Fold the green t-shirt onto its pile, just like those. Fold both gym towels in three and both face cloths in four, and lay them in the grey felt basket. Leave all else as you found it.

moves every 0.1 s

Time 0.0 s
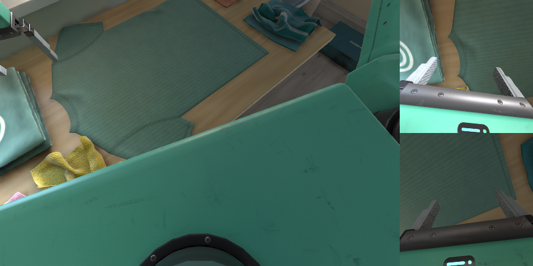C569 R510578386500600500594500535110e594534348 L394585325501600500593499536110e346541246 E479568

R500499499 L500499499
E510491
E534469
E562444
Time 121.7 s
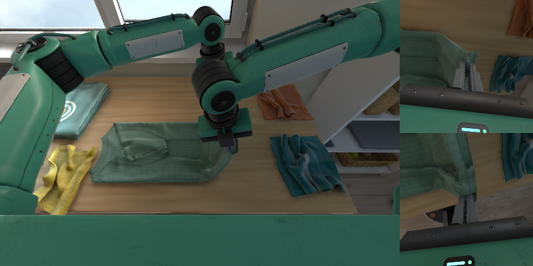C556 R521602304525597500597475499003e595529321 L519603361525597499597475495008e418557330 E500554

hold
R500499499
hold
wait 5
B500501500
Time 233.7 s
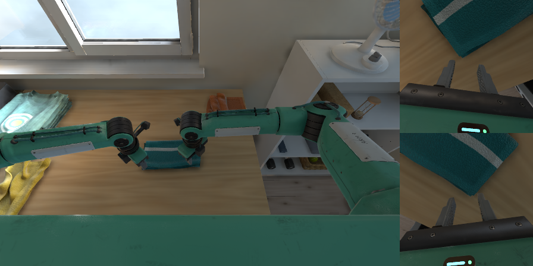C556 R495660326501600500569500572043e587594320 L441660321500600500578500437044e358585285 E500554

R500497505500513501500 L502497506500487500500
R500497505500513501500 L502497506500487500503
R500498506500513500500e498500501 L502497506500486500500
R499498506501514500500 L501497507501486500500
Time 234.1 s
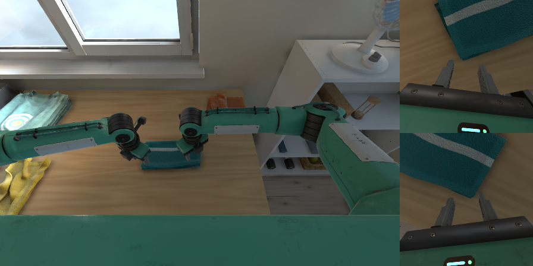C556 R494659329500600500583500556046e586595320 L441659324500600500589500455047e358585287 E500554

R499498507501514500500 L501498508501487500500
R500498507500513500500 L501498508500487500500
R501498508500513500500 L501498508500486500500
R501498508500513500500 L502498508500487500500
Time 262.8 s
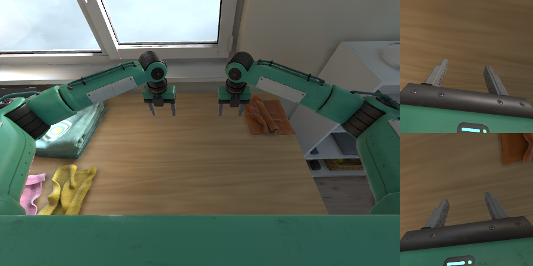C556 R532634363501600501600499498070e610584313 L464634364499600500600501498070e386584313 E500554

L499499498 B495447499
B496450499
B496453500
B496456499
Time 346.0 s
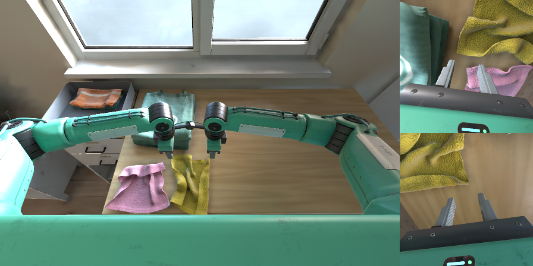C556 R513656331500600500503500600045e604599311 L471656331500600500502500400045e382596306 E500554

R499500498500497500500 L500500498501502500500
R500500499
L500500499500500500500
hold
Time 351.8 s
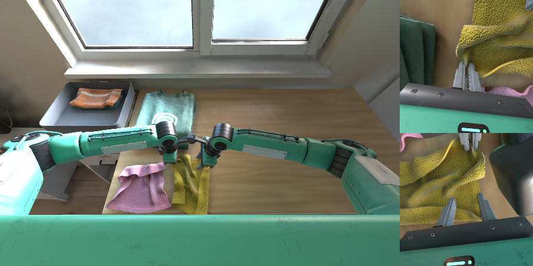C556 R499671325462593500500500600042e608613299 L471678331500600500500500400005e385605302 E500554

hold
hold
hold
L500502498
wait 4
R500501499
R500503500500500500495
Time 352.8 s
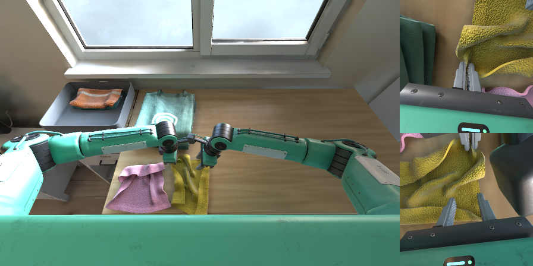C556 R499671325462593500500500600042e608614299 L471678331500600500500500400004e385605302 E500554

R499506500
R499508501500500499493
R501510501
R503510501
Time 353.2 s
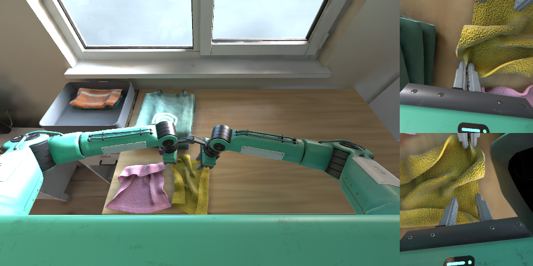C556 R499674326463593500500500600035e607615299 L471678331500600500500500400004e385605302 E500554

R507507501500500497500
R512503501500500494500
R514501500500500492500
R514500500500500491500
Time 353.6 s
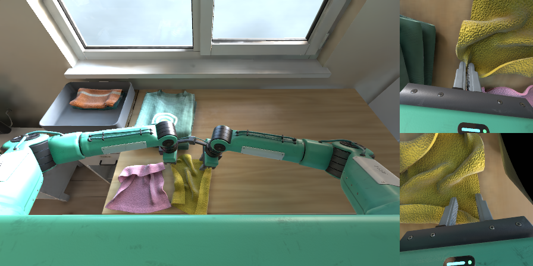C556 R503677326470595500500501600035e608614299 L471678331500600500500500400004e385605302 E500554

R513499500501500491500
R513500499501500491500
R512500499500500491500
R512499500500500491500e496492509
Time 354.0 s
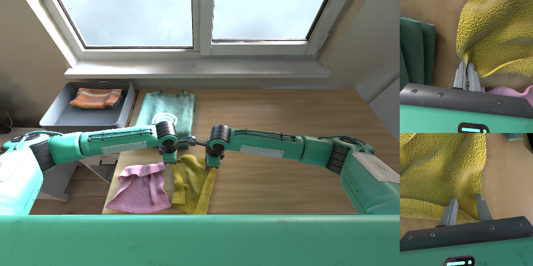C556 R508677326482598500500500600035e607611302 L471678331500600500500500400004e385605302 E500554

R512500500500500491500
R512500500500500492500
R510500499500500493500
R508500499500500494500
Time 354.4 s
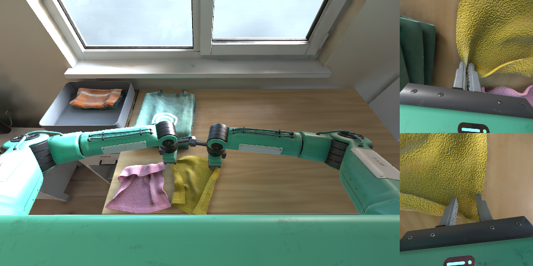C556 R514677327496600500500500600035e605609304 L471678331500600500500500400004e385605302 E500554

R505499500500500496500
R504499500500500497500
hold
hold
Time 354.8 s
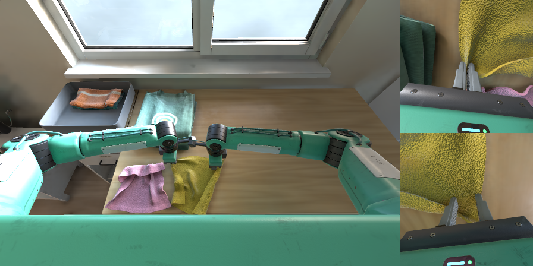C556 R516677327501600500500500600035e605608305 L471678331500600500500500400004e385605302 E500554

hold
R502499499
R504499499
R508500499
R511500499
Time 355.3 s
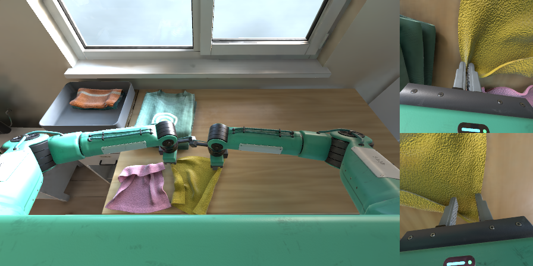C556 R518677327501600500500500600035e606608305 L471678331501600500500500400004e385605302 E500554

R513499498
R513499498500500501503
R513500499
R513500499
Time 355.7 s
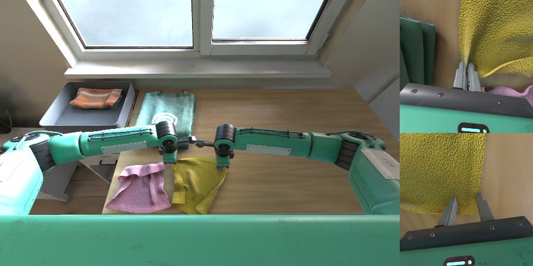C556 R523677326500600500500500600038e612607302 L471678331500600500500500400004e385605302 E500554

R513499499
R512499498
R510500499
R506500499
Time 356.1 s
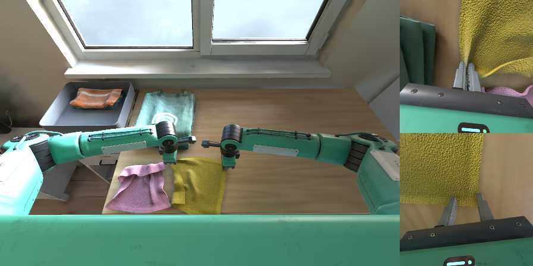C556 R528677326500600500500500600038e616605300 L471678331500600500500500400004e384605302 E500554

hold
hold
hold
hold
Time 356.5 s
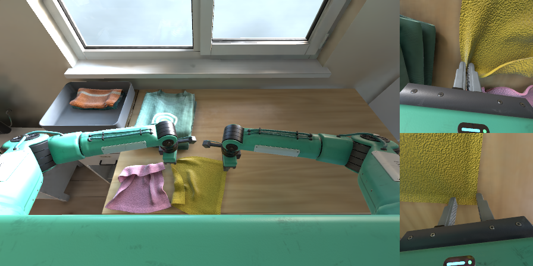C556 R529677326500600500500500600038e617605299 L471678331500600500500500400004e385605302 E500554

R500499499500501500503
R500497499500504499500
R500494499501508499500
R499494497501510500500
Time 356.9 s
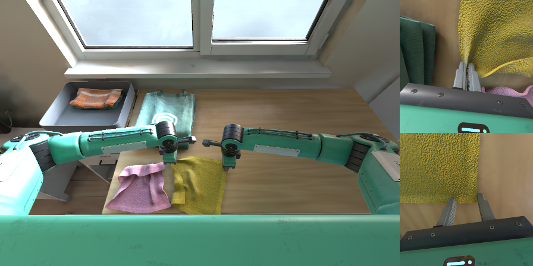C556 R529676326500600500507500600041e616605299 L471678331500600500500500400004e385605302 E500554

R499496495500510500500
R499498497500506500500
R500499499500502500500
hold
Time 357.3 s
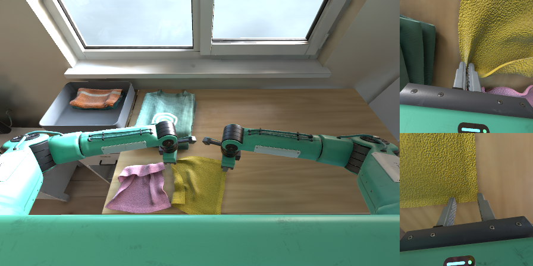C556 R529675325500600500516500599041e617606298 L471678331500600500500500400004e385605302 E500554

hold
hold
R500502499500502500500
R500505498500503500500
R499507498500502500500
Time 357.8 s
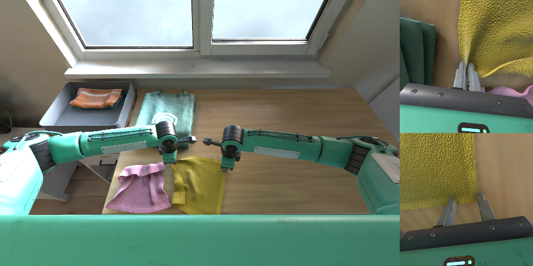C556 R529676324500600500519500598041e616607298 L471678331500600500500500400004e385605302 E500554

R500507499
R500507500
R500507500 L500503498
R500505500
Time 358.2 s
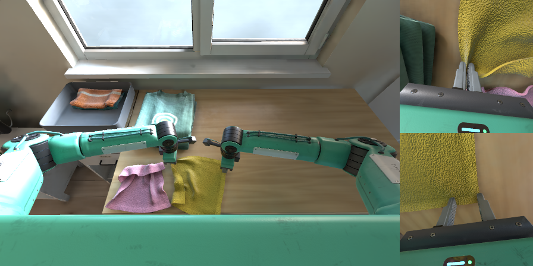C556 R529678325500600500519500598041e616608298 L471678332500600500500500400004e385605303 E500554

R500504500
R500503500
R500502499500500500492
hold
hold
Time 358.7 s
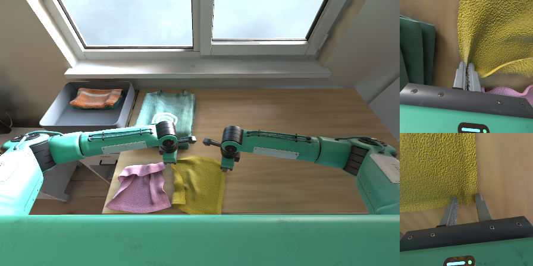C556 R529678325500600499519501598033e616608298 L471678331500600500500500400004e385605303 E500554

hold
R500502499500500500493
hold
R500503500501500500492
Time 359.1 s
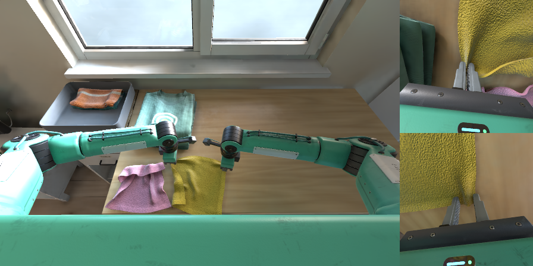C556 R529678325500600499520501598026e616608298 L471678331500600500500500400004e385605302 E500554

hold
R501502499500500500493
hold
R501502499500500500494
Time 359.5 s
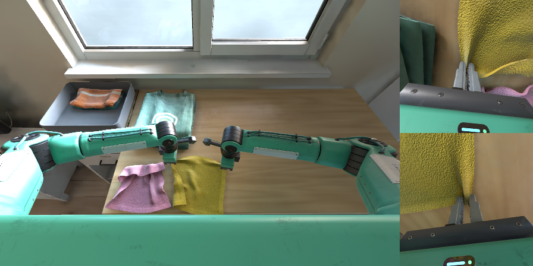C556 R529678325500600500520500598012e616608298 L471678331500600500500500400004e385605302 E500554

R500503499500500500494
hold
hold
R500502499
hold
hold
hold
hold
R500503498
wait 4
R500502499
hold
hold
hold
R500503498
hold
hold
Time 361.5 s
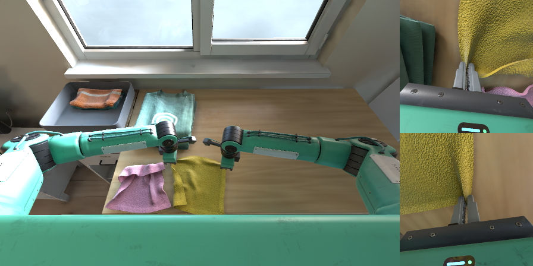C556 R529678325500600500520500598005e616608298 L471678331500600500500500400004e385605302 E500554

hold
hold
R500502499
hold
hold
R500503498
hold
hold
hold
hold
hold
R500502499
hold
hold
R500503498
hold
hold
hold
hold
hold
R500502499
hold
hold
R500503498
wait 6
R500502499
hold
hold
R500503498
hold
hold
